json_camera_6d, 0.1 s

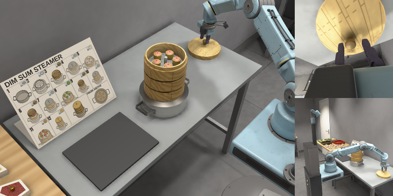R 313 -301 1747, 0 71 70, -43 -64 64, 41. Base. Camera 1085, 1 -71 -70
{"arm": {"position": [0.313, -0.301, 1.747], "rotation": [-0.904, 0.298, -0.306, -0.426, -0.638, 0.641], "gripper": 0.041}, "base": [0.000, 0.000, 0.000]}

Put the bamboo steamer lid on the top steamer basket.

{"arm": {"position": [0.313, -0.294, 1.753], "rotation": [-0.903, 0.297, -0.311, -0.430, -0.638, 0.638], "gripper": 0.041}, "base": [0.000, 0.000, 0.000]}
